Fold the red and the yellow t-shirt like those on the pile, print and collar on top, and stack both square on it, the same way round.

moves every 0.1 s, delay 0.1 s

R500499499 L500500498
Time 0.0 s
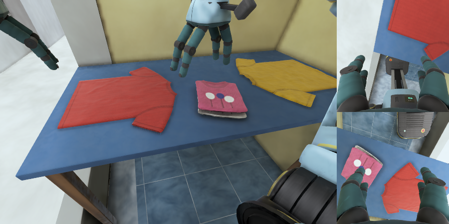C541 R519534335500600500413500450112t519434631i519566631m481566631r481434631e580509301 L422529318500600500587500549112t519566631i519434631m481434631r481566631e427505248 E470541

R500497498 L500498498
R500492498e499492501 L500492498e500494501
R499484498e499484500 L500484498e500486501
R499476499e499476501 L499476498e500478502
R499469498e497472500 L499469498e502477505
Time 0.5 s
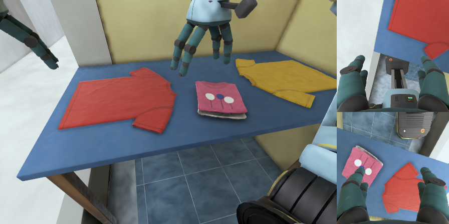C541 R519533335500600500413500450112t519434631i519566631m481566631r481434631e580507301 L422529318500600500587500549112t519566631i519434631m481434631r481566631e428504248 E470541

R500466499e497470500 L499466498e504477507
R500468499e498471500 L500468499e503476505
R500471499e499472501 L500472499e501474502
R500471498e499472501 L500472498e500474502
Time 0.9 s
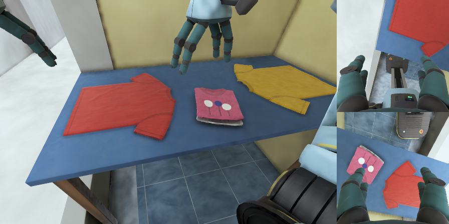C541 R519532335500600500413500450112t519434631i519566631m481566631r481434631e580508301 L422527318500600500587500549112t519566631i519434631m481434631r481566631e428506249 E470541

R500472498e499472501 L500473498e500474501
R500471498e499472500 L499472498e500474502
R499471498e499472501 L499472498e500474502
R499472499e499472501 L500472498e500473501
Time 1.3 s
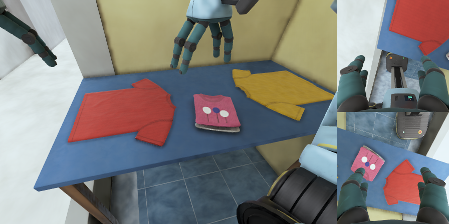C541 R519532335500600500413500450112t519434631i519566631m481566631r481434631e580508301 L422527318500600500587500549112t519566631i519434631m481434631r481566631e428506249 E470541

R499474499e500473501 L500474498e499472500
R500478499e501474501 L500478498e497470496
R500484498e502480501 L500485498e496476496
Le497486498
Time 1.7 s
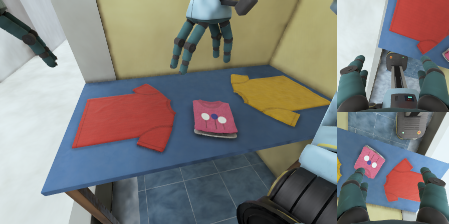C541 R519533335500600500413500450112t519434631i519566631m481566631r481434631e580508301 L422528318500600500587500549112t519566631i519434631m481434631r481566631e428506249 E470541

hold
hold
hold
B502500498
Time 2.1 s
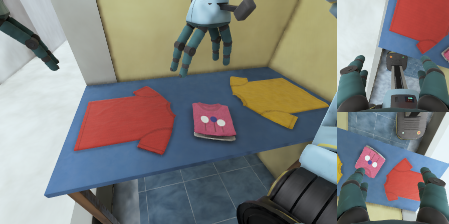C541 R519534335500600500413500450112t519434631i519566631m481566631r481434631e580509301 L422529318500600500587500549112t519566631i519434631m481434631r481566631e427505248 E470541

B509498492
B520495482
B531492471
L499501504 B541489463
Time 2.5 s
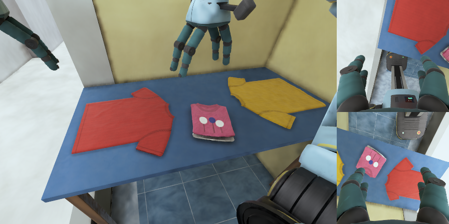C541 R518533335500600500413500450112t519434631i519566631m481566631r481434631e580509303 L422529318500600500587500549112t519566631i519434631m481434631r481566631e427505250 E470541

B547487457
B551486454
B552486452
B551486454
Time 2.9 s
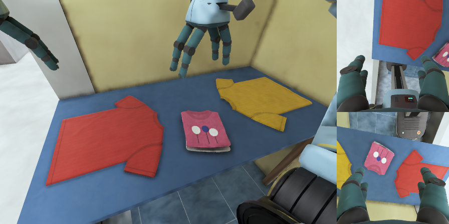C541 R518534335500600500413500450112t519434631i519566631m481566631r481434631e580509301 L422529318500600499587500549112t519566631i519434631m481434631r481566631e428505248 E470541

L501499497 B546487457
B540489463
B531491471
B521494481
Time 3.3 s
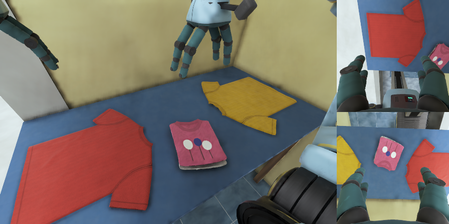C541 R519534334500600499413500450112t519434631i519566631m481566631r481434631e581509300 L422529318500600499587500549112t519566631i519434631m481434631r481566631e428505247 E470541

B510498491
hold
hold
hold
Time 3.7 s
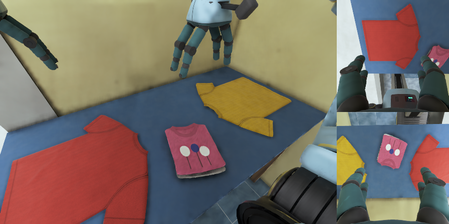C541 R519534334500600500413500450112t519434631i519566631m481566631r481434631e581509300 L422529317500600499587500549112t519566631i519434631m481434631r481566631e427504246 E470541

hold
hold
hold
hold
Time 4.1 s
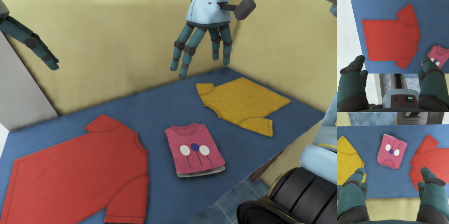C541 R519534335500600500413500450112t519434631i519566631m481566631r481434631e580509301 L422529318500600500587500549112t519566631i519434631m481434631r481566631e427505248 E470541

hold
hold
hold
E501500
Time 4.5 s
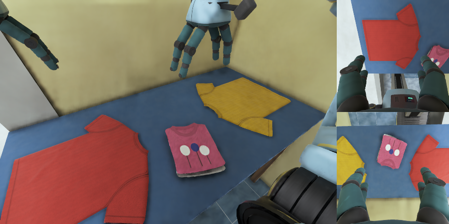C541 R519534335500600500413500450112t519434631i519566631m481566631r481434631e580509301 L422529318500600500587500549112t519566631i519434631m481434631r481566631e427505248 E470541

E514507
E542521
E574537
E596548
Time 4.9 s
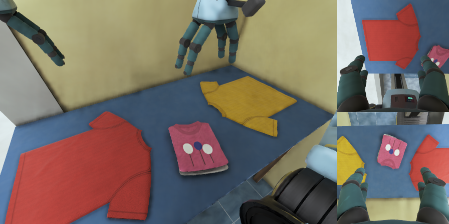C543 R524533334500600500411500455112t519434631i519566631m481566631r481434631e584508297 L427529322500600500589500545112t519566631i519434631m481434631r481566631e428504252 E473543

E599549
E580540
hold
hold
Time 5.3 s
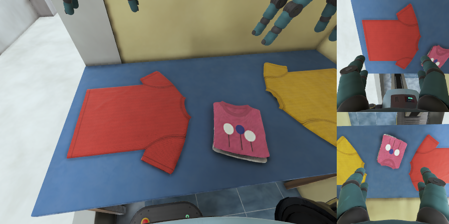C554 R562529319500600500400500493112t519434631i519566631m481566631r481434631e604504262 L468525345500600500600500507112t519566631i519434631m481434631r481566631e443501280 E496554

hold
hold
hold
hold
hold
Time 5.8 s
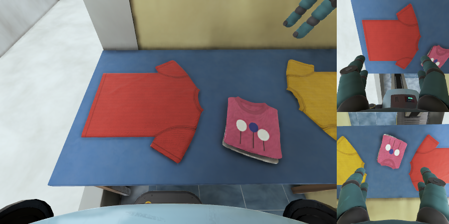C556 R569529314500600500400500500112t519434631i519566631m481566631r481434631e606504254 L477524348500600500600500500112t519566631i519434631m481434631r481566631e446500284 E500556

R492504496500495500500t500509500i500491500m500491500r500509500e502504504 L493505495500495500500t500490500i500510500m500510500r500490500
R484509494500490500500t500512500i500488500m500488500r500512500e504508508 L487511491500490500500t500488500i500512500m500512500r500488500e473490492
R477514491500485500500t500511500i500489500m500489500r500511500e505511511 L482516486500485500500t500489500i500511500m500511500r500489500e461488489
R473516490500483500500t500511499i500490499m500490499r500510499e504511512 L480518484500483499500t500489500i500511500m500511500r500489500e458491489
R472518490500481500500t500511500i500489500m500489500r500511500 L478520483500481499500t500489500i500511500m500511500r500489500e458495489
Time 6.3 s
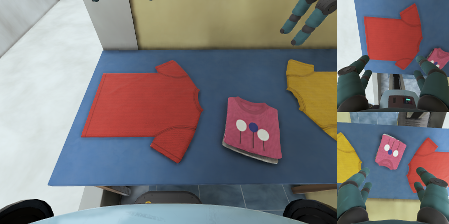C556 R565531313500600500400500491094t519445631i519555632m481555632r481445632e607506256 L474527346499600500600501509094t519555631i519445631m481444631r481556631e439497282 E500556

R471520489500480500500t500511500i500489500m500489500r500511500 L478522482500480500500t500489500i500511500m500511500r500489500e458498489
R469522489500478500500t500512500i500488500m500488500r500512500 L477524481500479500500t500489500i500511500m500511500r500489500e457503491
R468523488500478500500t500512500i500489500m500489500r500511500 L476525480500478500500t500489500i500511500m500511500r500489500e458505490
R467524488500477501500t500512500i500489500m500489500r500511500 L475527480500477500500t500489500i500511500m500511500r500489500e458508491
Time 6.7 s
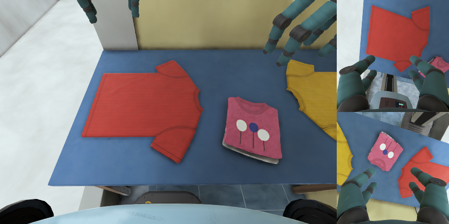C556 R556538310501600500405501469068t519459631i519543631m481543631r481457631e607507259 L467534340500600500595500531069t519541631i519457631m481457631r481543631e425496278 E500556

R466525487500476501500t500505500i500489500m500489500r500511500 L474528480500476500500t500490500i500511500m500511500r500489500e460510490
R465526487500476501500t500505500i500495500m500495500r500505500 L474529479500476500500t500495500i500505500m500505500r500495500e460513491
R465528487500476500500i500495500m500495500r500505500 L474530479500476500500t500497500i500505500m500505500r500495500e460518492
R465529487500476500500t500504499i500495499m500495499r500505499 L474531479499476500500t500497499i500504499m500504499r500496499e462520492
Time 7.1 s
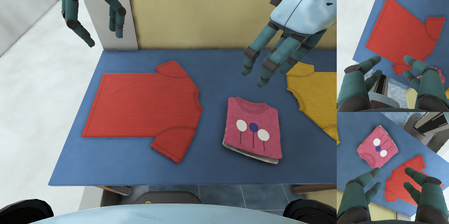C556 R545546306500600500417500445046t519469631i519532631m481532631r481468631e605507262 L459544334500600500583500555045t519529632i519468632m481468632r481532632e411498275 E500556

R465529487500476501500t500509498i500486497m500486497r500514497 L475532480499476500500t500492498i500511498m500511498r500489498e464523492
R466530487500476501500t500504499i500495499m500495499r500505499 L475533480499476500500t500499500i500502500m500502500r500498500e466524491
R467530488500477501500t500498500i500502500m500502500r500498500 L476533480500477500500t500502500e468523489
R468531488500478501500t500495501 L477533481500478500500t500504501e470525490
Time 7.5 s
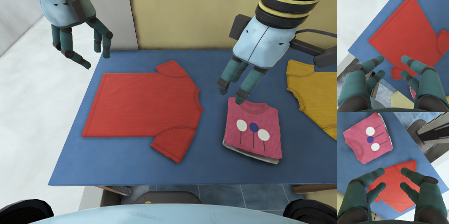C556 R533556302501600500435501424030t519477630i519523630m481523630r481477630e601506268 L451554328500600500565500576033t519524630i519475631m481475631r481525631e399505271 E500556

R469531489500478501500i500504501m500504501r500496501 L478533482500479500500e472525489
R470532489500479501500 L479533482499480500500i500499500m500499500e475526490
R471532490500481501500 L480533483499481500500e476528491
R473532490500482501500 L481533484500482501500
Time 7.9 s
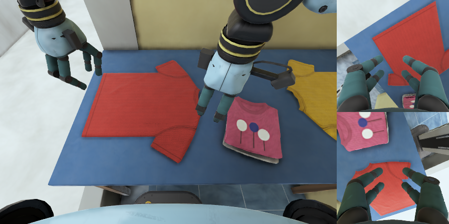C556 R523566299500600500456500410040t519472631i519528631m481528631r481472631e595505274 L443566322500600500544499590040t519528631i519472631m481472631r481528631e389514267 E500556

R475531491500484500500 L483533486500483501500e481527491
R478531491500485500500 L485532487500485501500e483527492
R480530492500487501500 L487532488500486500500
R481530493500488501500 L488531489500488500500
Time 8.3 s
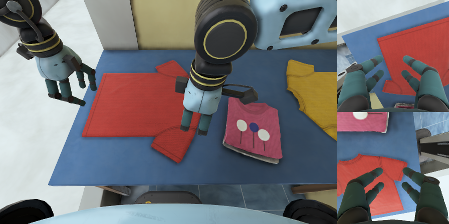C556 R514577296501600500475500403040t519472631i519528631m481528631r481472631e587506282 L437577317500600500525500597040t519528631i519472631m481472631r481528631e382523264 E500556

R483529493500489501500 L490530490500489500500e489524493
R485528494500491501500 L491529491500491500500
R487527495500492501500 L493528492500492500500
R488526496501494500500 L494526493500494500500
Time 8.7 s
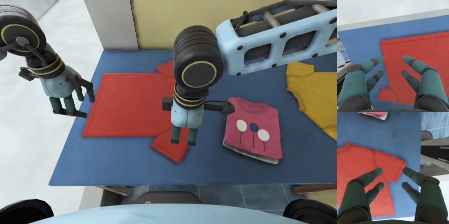C556 R508587294500600500488500401040t519472631i519528631m481528631r481472631e580508288 L433588314500600500512500599040t519528631i519472631m481472631r481528631e378531261 E500556

R490525496501495500500e482506510 L496525494500495501500e496515497
R491524496500495501500e483505508 L496524495500495501500
R493522496500496501500e486506508 L497522495500496500500
R494521497500496501500e487507508 L497520496500496500500
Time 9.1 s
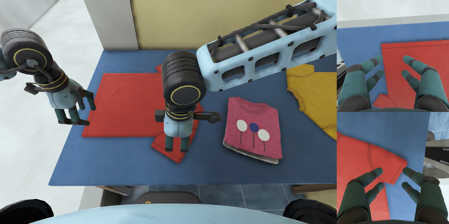C556 R504596293500600500494500400040t519472631i519528631m481528631r481472631e574511291 L431596312500600500506500600040t519528631i519472631m481472631r481528631e376536260 E500556

R495519497 L498519497
R496518497500498500500 L498518497500498500500
R496517498500498500500 L499516497500498500500
R497515498 L499514498e498508499
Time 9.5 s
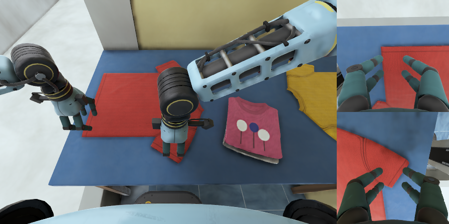C556 R502603292500600500498500400040t519472631i519528631m481528631r481472631e570513294 L430603312500600500502500600040t519528631i519472631m481472631r481528631e375539259 E500556

R498513499 L500513498e500508502
R499509499
L501504499
R501501499
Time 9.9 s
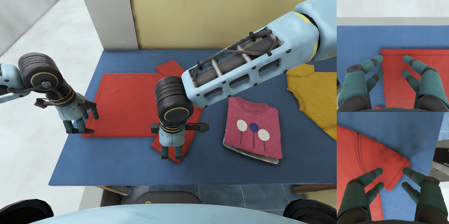C556 R501608292500600500499500400040t519472631i519528631m481528631r481472631e567515296 L430608311500600500501500600040t519528631i519472631m481472631r481528631e375541259 E500556

hold
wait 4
L501499498
R502499498
hold
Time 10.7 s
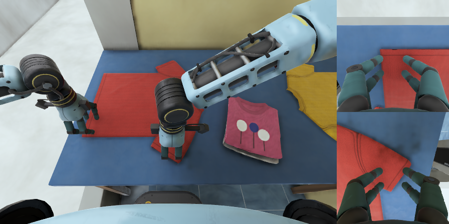C556 R501608292500600500499500400040t519472631i519528631m481528631r481472631e567515296 L430608311500600500501500600040t519528631i519472631m481472631r481528631e375542259 E500556

L501499499
R501500499
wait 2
R501502499 L501501499
R501505500 L501504500
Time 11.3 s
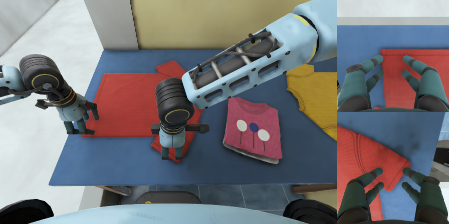C556 R501608292500600500499500400040t519472631i519528631m481528631r481472631e567515296 L430608311500600500501500600040t519528631i519472631m481472631r481528631e375542259 E500556

R501508500 L501508500
R501510500 L501510500
R501511500 L502510500
R501511500 L502510500
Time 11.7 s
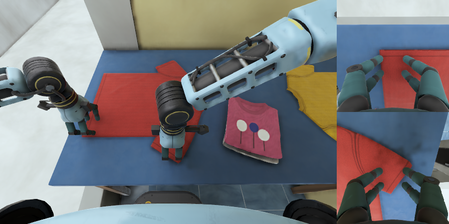C556 R501610292500600500499500400040t519472631i519528631m481528631r481472631e567516296 L430610311500600500501500600040t519528631i519472631m481472631r481528631e375542260 E500556

R501510500 L501509500
R501507500 L501506500
R501505500 L501504499
R501503499 L501503499
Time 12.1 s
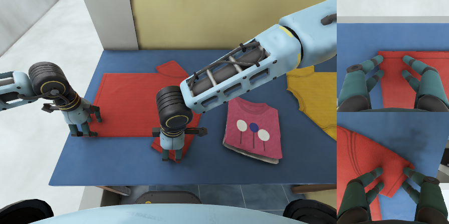C556 R501614292500600500499500400040t519472631i519528631m481528631r481472631e566518297 L430614312500600500501500600040t519528631i519472631m481472631r481528631e375542261 E500556

R501502499
R501502499 L501502499
R501503499
R501502499 L501502499
hold
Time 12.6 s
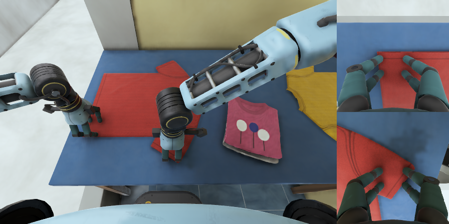C556 R501615293500600500499500400040t519472631i519528631m481528631r481472631e565518298 L430614312500600500501500600040t519528631i519472631m481472631r481528631e375543261 E500556

Lr500501500
hold
hold
Rt500501501 Lr500501500
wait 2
Rt500506500i500495500m500495500r500505500 Lt500495500i500505500m500505500r500496500
R501502500 L501502500
R501502501t500506499m500495500r500505500 Lt500495500i500505500m500505500r500495500
R501502501t500506500i500495500m500495500r500505500 L501501501t500495500i500505500m500505500r500495500
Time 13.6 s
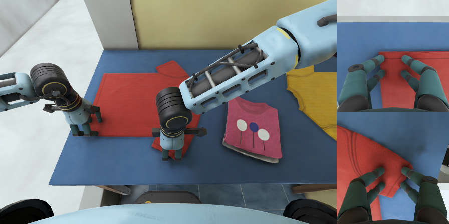C556 R501614293500600500499500400033t519476631i519525631m481524631r481475631e565518298 L430614312500600500501500600034t519525631i519475631m481475631r481525631e375543261 E500556

R501501501t500505500i500495500m500495500r500505500 Lt500495500i500505500m500505500
R501501501t500505500m500495500r500505500 L500502501t500495500i500505500m500505500r500496500
R501502501t500505500i500495500m500495500r500505500 L500502501t500495500i500505500m500505500r500496500
R501502501t500505500i500495500m500495500r500505500 L501502501t500495500i500505500m500505500r500496500
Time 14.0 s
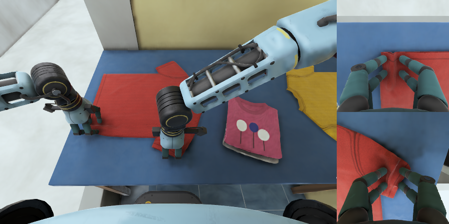C556 R501614294500600500499500400023t519481631i519520631m481519631r481480631e565518298 L430614313500600500501500600023t519520631i519480631m481480631r481521631e376542261 E500556

R501502501t500505500m500495500r500505500 L501501501t500495500i500505500m500505500r500496500
R501502501t500505500i500495500m500495500r500504500 L500501501t500495500i500505500m500505500r500496500
R501502501t500505500i500496500m500495500r500504500 L500502501t500495500i500505500m500505500r500496500
R501502501t500505500i500496500m500495500r500504500 L500502501t500495500i500505500m500505500r500496500
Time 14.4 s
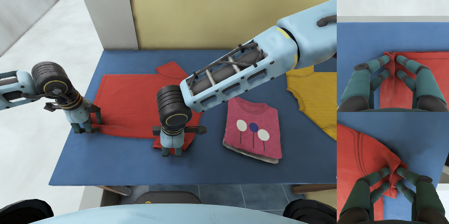C556 R501614294500600500499500400012t519487631i519515631m481513631r481485631e566519298 L430614313500600500501500600012t519514631i519486631m481486631r481517631e376542262 E500556

R501502501t500505500i500496500m500495500r500504500 L501502501t500495500i500505500m500505500r500502500
R501502502t500505500i500496500m500495500r500504500 L501501501t500495500i500505500m500505500
Rt500505500i500496500m500495500r500504500 L500501502t500495500i500505500m500505500
R501502502t500505500i500496500m500495500r500504500 L500502502t500495500i500506500m500505500
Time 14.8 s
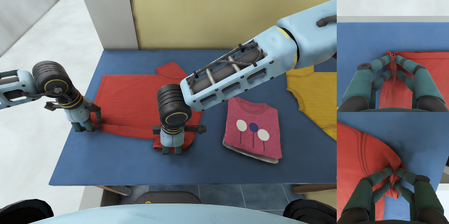C556 R501614295500600500499500400002t519492631i519511631m481509631r481489631e566519298 L430614314500600500501500600004t519509631i519490632m481491631r481516630e376542263 E500556

Rt500505500i500495500m500494499r500502500 Lt500500499i500502500m500506500
Rt500500499m500493499r500499500 Li500502499m500506500
Rt500503499i500496499m500494498r500503499 L500502501t500497499i500505498m500505499r500499500
Rt500515492i500479489m500479488r500521490 Lt500485494i500521489m500517489r500482493
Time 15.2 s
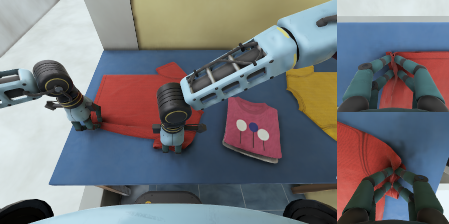C556 R501614296500600500499500400001t519493632i519511632m481507632r481489632e566519299 L430614315500600500501500600003t519510631i519490632m481497632r481518631e376542264 E500556

Rt500525485i500466477m500466475r500535478 Lt500476487i500534477m500529477r500468483
R501502500t500530480i500459469m500460466r500541469 Lt500471482i500542468m500535469r500462475
Rt500529480i500460469 Li500541468
Lt500472482
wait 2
R500497500 L501500499
R500491501 L501499499
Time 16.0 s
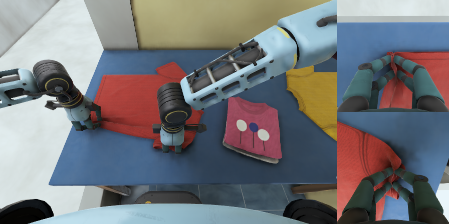C556 R501614296500600500499500400000t518494631i519510631m481506632r481490631e566519298 L430614315500600500501500600000t518508631i519491631m481499630r481515630e376542263 E500556

R501486503 L500497499500500499500
R501483504 L500496499
R501481505501500499500 L500495500500500498500
R501480507 L501495500500500498500
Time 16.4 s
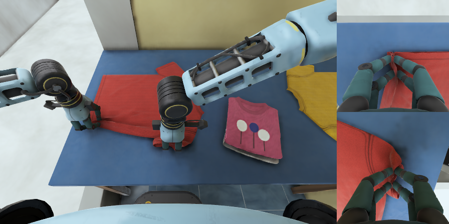C556 R501610297500600500499500400000t518494631i519510631m481506632r481490631e568518297 L430613314501600500501500600000t518508631i519491631m481499630r481515630e376542262 E500556

R501480509501500498500 L501494501500500497500
R501480511500500498500 L501494501500499496500
R501481513500500498500 L500494501500499496500
R500481515500500498500e500495497 L500495501500500495500
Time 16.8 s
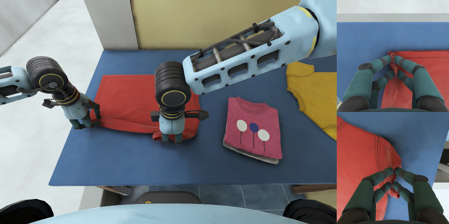C556 R501603300502600500499500400000t518494631i519510631m481506632r481490631e569516296 L430612315504600500500500600000t518508631i519491631m481499630r481515630e376542261 E500556

R500482518500500497500e497495498 L500495502501500494500
R500483522500500497500e495497499 L500495504501500492500
R500484527500500496500e493500501 L500495506500500490500
R501485531500500496500e491501502 L500496507500500489500
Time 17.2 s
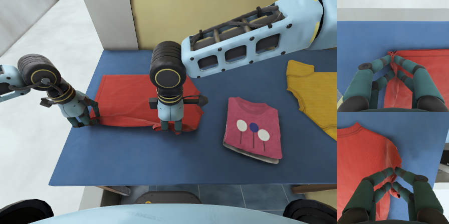C556 R501597307505600500499500400000t518494631i519510631m481506632r481490631e569515295 L430610316512599500500500600000t518508631i519491631m481499630r481515630e375543259 E500556

R501488533500500495500 L500496508500500488500
R501491533501500494500 L500497508500500487500
R501497533501500494500 L499498507500500487500
R501502533501500494500 L499500508500500487500
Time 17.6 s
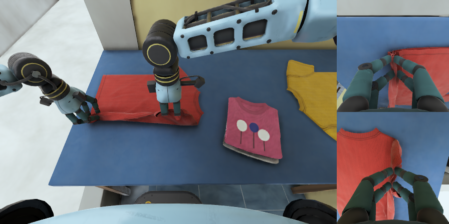C556 R501594318511599500499500400000t518494631i519510631m481506632r481490631e566515296 L430609319526597500501500600000t518508631i519491631m481499630r481515630e374544257 E500556

R501508532501500494500 L499501507500500487500
R501511531501500493500e476513507 L500502508501500486500
R500514529501499493500e475514506 L500502507501499487500
R500515526501499493500e475515506 L499502507500499487500
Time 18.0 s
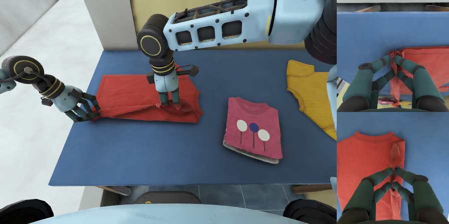C556 R502597330520598499499500400000t518494631i519510631m481506632r481490631e557520299 L430610322542591500501500600000t518508631i519491631m481499630r481515630e373546255 E500556

R500516523501500494500e477515505 L500502505500500488500
R501516519501500495500 L500502505500500489500
R501516516501500495500 L500502504500500491500
R500515514501500496500 L500502504501500492500
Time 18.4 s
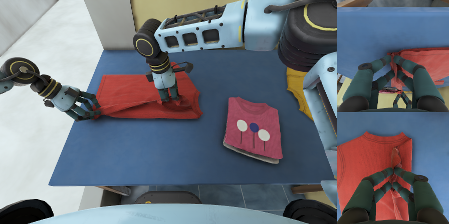C556 R502601336526597500500500400000t518494631i519510631m481506632r481490631e552524300 L430610324552585499501500600000t518508631i519491631m481499630r481515630e373547255 E500556

R500515512501500496500 L500502503501500493500
R500515510501500496500 L500503503500500493500
R501515508501500496500 L500502502500500494500
R501515506500500497500 L500502501500500494500
